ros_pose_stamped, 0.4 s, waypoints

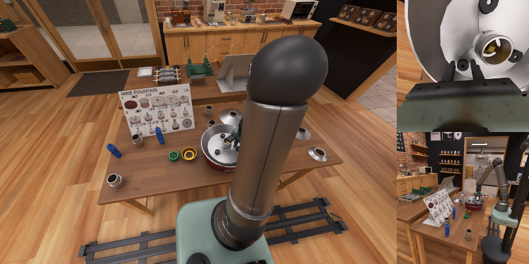R 356 -140 98, 0 -1 -100, 91 42 -1, 36. Base. Camera 8 138 709, 63 -10 -77, -16 -99 0
pose: {position: {x: 0.3563, y: -0.1400, z: 0.0980}, orientation: {x: 0.538, y: 0.843, z: -0.005, w: 0.001}}
gripper: {position: 0.0364}
base: {forward: 0.0000, left: 0.0000, turn_left: 0.000}

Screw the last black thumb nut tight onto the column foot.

pose: {position: {x: 0.3562, y: -0.1400, z: 0.0980}, orientation: {x: 0.407, y: 0.913, z: -0.004, w: 0.002}}
gripper: {position: 0.0004}
